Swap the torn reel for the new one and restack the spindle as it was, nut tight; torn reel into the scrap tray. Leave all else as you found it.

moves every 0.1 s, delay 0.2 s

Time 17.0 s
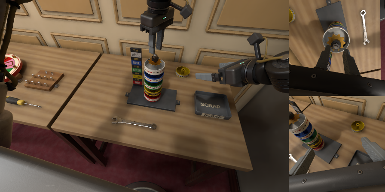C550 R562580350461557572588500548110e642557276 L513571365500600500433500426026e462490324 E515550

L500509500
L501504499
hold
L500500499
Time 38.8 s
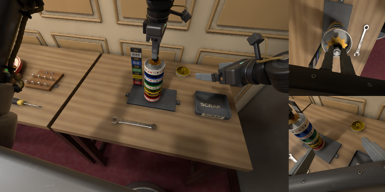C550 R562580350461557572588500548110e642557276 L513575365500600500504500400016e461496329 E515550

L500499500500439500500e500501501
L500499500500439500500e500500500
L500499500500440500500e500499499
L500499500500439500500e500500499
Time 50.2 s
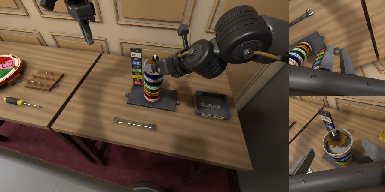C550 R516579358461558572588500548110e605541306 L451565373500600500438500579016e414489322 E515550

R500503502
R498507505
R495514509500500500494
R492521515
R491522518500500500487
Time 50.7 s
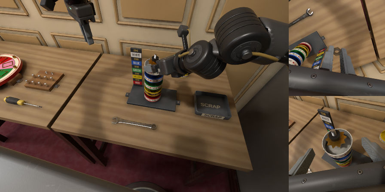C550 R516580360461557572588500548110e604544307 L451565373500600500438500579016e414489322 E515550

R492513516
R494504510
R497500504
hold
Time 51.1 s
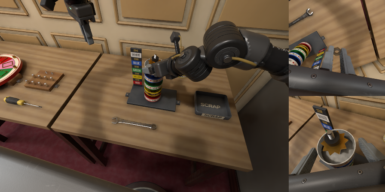C550 R513587366461558572588500548097e601550308 L451565373500600500438500579016e414489322 E515550

hold
R500500500500500500483
hold
hold
hold
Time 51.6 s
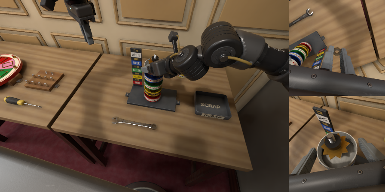C550 R512587367461558572588500548097e601550308 L451565373500600500438500579016e414489322 E515550

hold
L500500500
hold
hold
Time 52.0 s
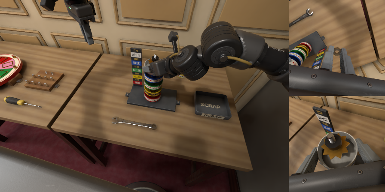C550 R512587367461558572588500548083e601550308 L451565373500600500438500579016e414489322 E515550

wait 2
R501495500
R500490500
R500484500
R500483499
R500481499
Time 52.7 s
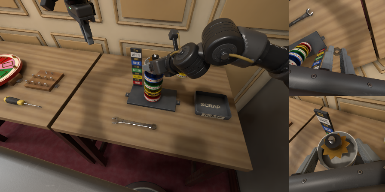C550 R512583367461558572588500548083e601548308 L451565373500600500438500579016e414489322 E515550

R500482500
R500481500
R500481500
R500481499
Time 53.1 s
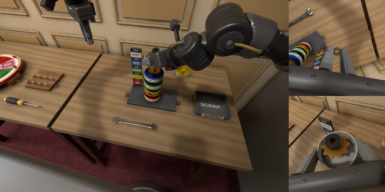C550 R512577367461558572588500548083e600542308 L451565373500600500438500579016e414489322 E515550

R500481500
R500481500
R501481502
R502482507500499500500
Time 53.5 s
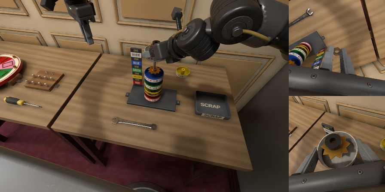C550 R512569367461558572588500548083e599536308 L451565373500600500438500579016e414489322 E515550

R504484516501498500500
R507490527501497501500
R509497537500497501500
R510505542500496500500
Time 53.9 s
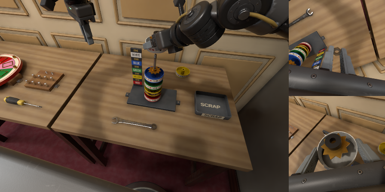C550 R513563373459557571587500550083e600534307 L451565373500600500438500579016e414489322 E515550

R509512541501495500500
R508522537501495500500
R507529533501495500500
R506537528500496500500
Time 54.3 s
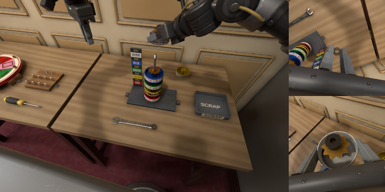C550 R517568389455557568583500555083e599540308 L451565373500600500438500579016e414489322 E515550

R506541523500496501500
R504543519500496501500
R504544517501495500500
R503544516501495500500
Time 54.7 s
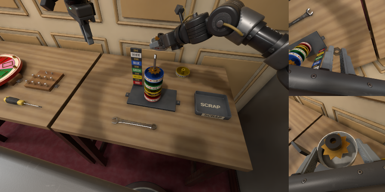C550 R520586400450557565579501561083e597550310 L451565373500600500438500579016e414489322 E515550

R504545516500496500500
R503545516500496500500
R503545515500496500500
R503547514501497500500
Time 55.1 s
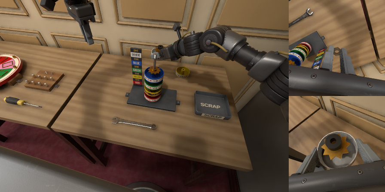C550 R521604407446557561575500566083e592560311 L451565373500600500438500579016e414489322 E515550

R503548512501497500500
R502551508
R502551504500499500500
R500546501
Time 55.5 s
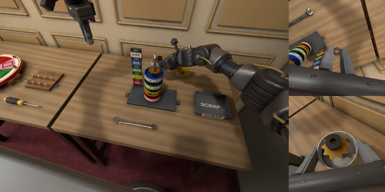C550 R522621411443557560572500569083e584570312 L451565373500600500438500579016e414489322 E515550

R500536500
R500524500
R501516499
R500507500
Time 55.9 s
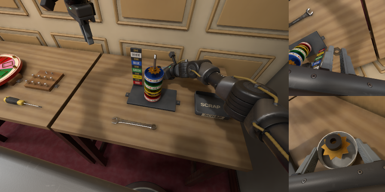C550 R522637411443557559572500569083e575578311 L451565373500600500438500579016e414489322 E515550

hold
hold
hold
R500500499500500500510
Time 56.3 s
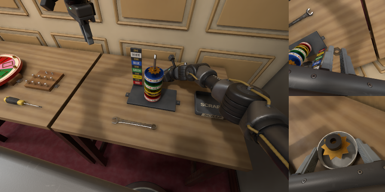C550 R522639412443557559572500569083e574579311 L451565373500600500438500579016e414489322 E515550

hold
hold
R500500500
R501497500
R501492499
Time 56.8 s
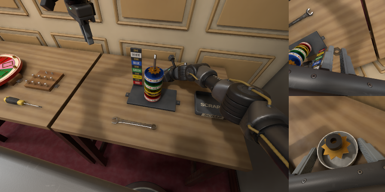C550 R522639411443557559572500569093e574579311 L451565373500600500438500579016e414489322 E515550

R504483496500500500511
R507472493
R510465489500501500505
R513466484
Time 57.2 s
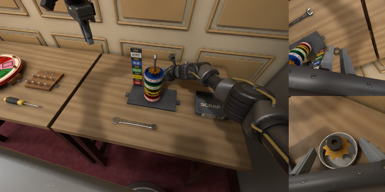C550 R523633410443557560572500569104e582576310 L451565373500600500438500579016e414489322 E515550

R518474478500501500500
R524483470500502500500
R530489463499503500500
R533492458499503500500
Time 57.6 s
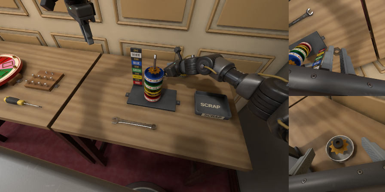C550 R530622402445557561574499567109e601572306 L451565373500600500438500579016e415489322 E515550

R535492456500503501500
R535493455500503501500
R535493454500504500500
R533491454500504500500
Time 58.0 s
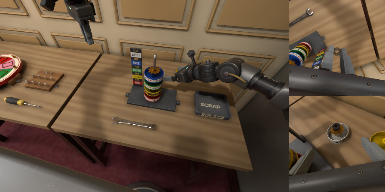C550 R544618384448557564577500563109e622573294 L451565373500600500438500579016e414489322 E515550

R526490456499504500500
R516489460499504500500
R503487465499503500500
R489484471500504500500
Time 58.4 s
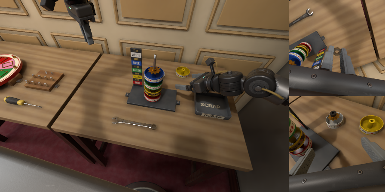C550 R554614367452557567581500558109e636572281 L451565373500600500438500579016e414489322 E515550

R475481477500504500500e494487511
R461479482500504500500e481483526
R453478487499504500500e470478537
R448478490499504500500e459475543
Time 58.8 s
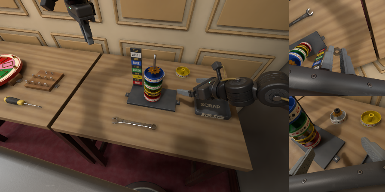C550 R548608358456557569584500554109e635567283 L451565373499600500438500579016e414489322 E515550

R449479493500504500500e455473543
R453481495500503500500e452472537
R461486502500502500500e457478528
R469493510500502500500
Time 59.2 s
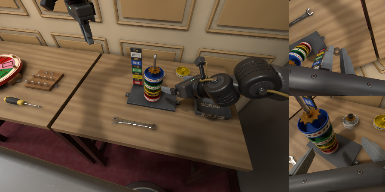C550 R526598354460557571587500549109e618557299 L451565373500600500438500579016e415489322 E515550

R475499520500501500494
R479502528
R484504527500500500488
R489504521
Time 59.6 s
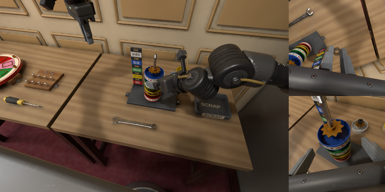C550 R516596359461557572588500548109e606554306 L451564373500600500438500579016e415489322 E515550

R494502512
hold
hold
hold
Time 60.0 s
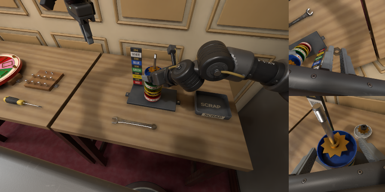C550 R512598367461557572588500548097e602556308 L451565373500600500438500579016e415489322 E515550

R500500500500500500483
hold
hold
hold
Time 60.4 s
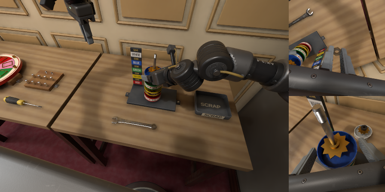C550 R512598367461557572588500548088e602556308 L451565373500600500438500579016e414489322 E515550

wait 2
R500494500
R500487500
R500474500
R500466499
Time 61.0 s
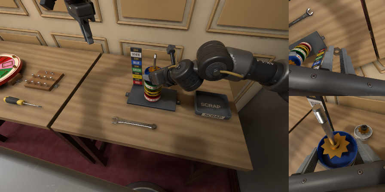C550 R512596367461557572588500548083e602555308 L451565373500600500438500579016e414489322 E515550

R500462499
R500467499
R500474500
R500479500
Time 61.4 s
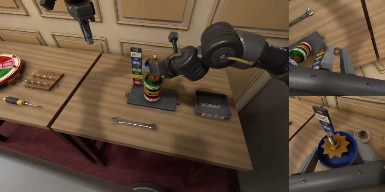C550 R512584366461557572588500548083e601544308 L451565373500600500438500579016e415489322 E515550

R500481500
R500481500
R500481500
R500481500
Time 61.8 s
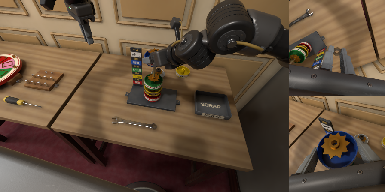C550 R512574367461557572588500548083e600538308 L451565373500600500438500579016e414489322 E515550

R500481499
R501481498
R505483493500499500500e505485495
R510484486500497500500e515486491
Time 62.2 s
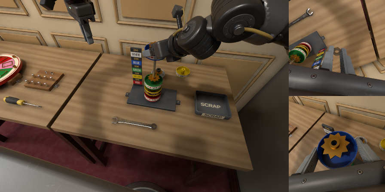C550 R512567366461557572588500548083e600533307 L451565373500600500438500579016e415489322 E515550

R516490476500494500500
R522497468500493501500
R525505464500492500500
R525512463500491500500
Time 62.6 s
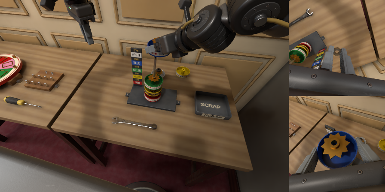C550 R517563360457557570585500552083e609530302 L451565373500600500438500579016e415489322 E515550

R521521466500490500500
R519530470499489500500
R516537474499489500500
R514541478500490500500
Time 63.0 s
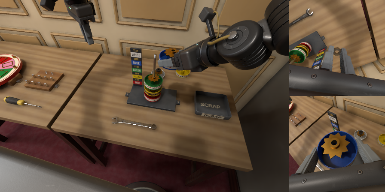C550 R526569346449557564578500563083e623539295 L451565373500600500438500579016e414489322 E515550

R511543481500491500500
R510544483500491500500
R509544483500491500500
R509545483500491501500
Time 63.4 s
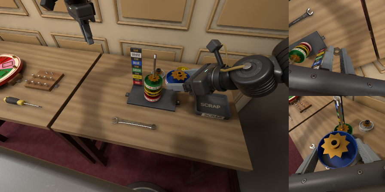C550 R531588336440558555568500574083e633557287 L451565373500600500438500579016e414489322 E515550

R509545484499491501500e516540471
R510545485500492500500e513535471
R509546486500493500500e510534472
R507550487500494500500e506536473
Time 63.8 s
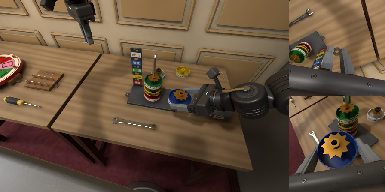C550 R534604331434557548559501581083e639574276 L451565373500600500438500579016e414489322 E515550

R505552491500495500500e502535476
R503552495500497500500e498533479
R501545497e496528484
R500537499
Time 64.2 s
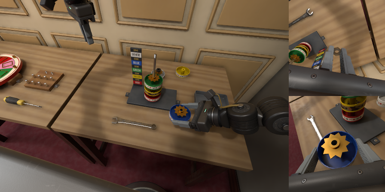C550 R537624326430557543553500585083e640587266 L451565373500600500438500579016e414489322 E515550

R500525500
R500515500
R500507499
hold
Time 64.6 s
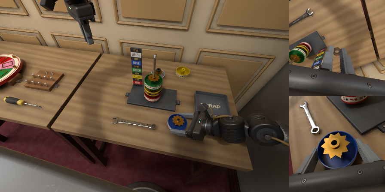C550 R537637326430557543552501585083e639595262 L451565373500600500438500579016e414489322 E515550

hold
R500500500500500500510
hold
hold
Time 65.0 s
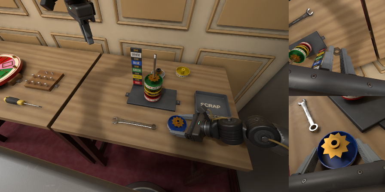C550 R537638326430557543552500585083e639595262 L451565373500600500438500579016e414489322 E515550

hold
R500499500500500500503
R502495499
R503488498500500500508
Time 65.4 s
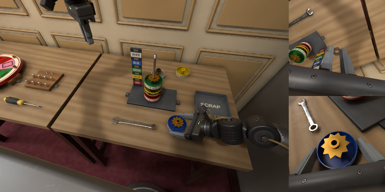C550 R537638326430557543552500585096e639595262 L451565373500600500438500579016e414489322 E515550

R506477496
R508467496500500500505
R505465500500502500500
R499467506500505500500
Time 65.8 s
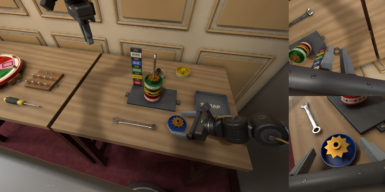C550 R539630325430557543553500585109e641590262 L451565373500600500438500579016e414489322 E515550

R489472516500509500500
R481476525500513500500
R474479533500517500500
R472479537500520499500
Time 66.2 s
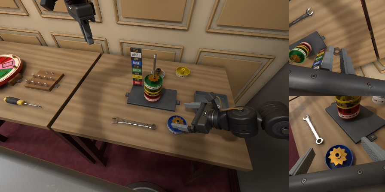C550 R536619330435557551562500579109e638585271 L451565373499600500438500579016e414489322 E515550

R470478539500520499500e455478557
R470479539500520500500e450472555
R471483541500518500500
R472489542500514500494
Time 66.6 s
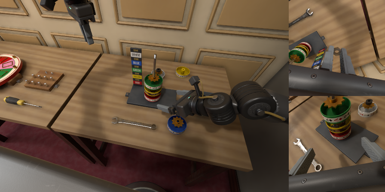C550 R523610348454558567583501556109e622578292 L451565373500600500438500579016e414489322 E515550

R475496540500508500500
R479503536500503500488
R486505527
R492504517
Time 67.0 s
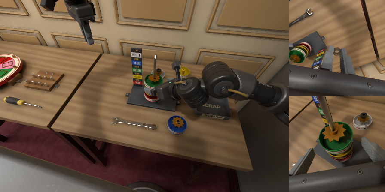C550 R515608362461558572588501548097e606574303 L451565373500600500438500579016e415489322 E515550

R496502508
hold
hold
R501500499500500500483
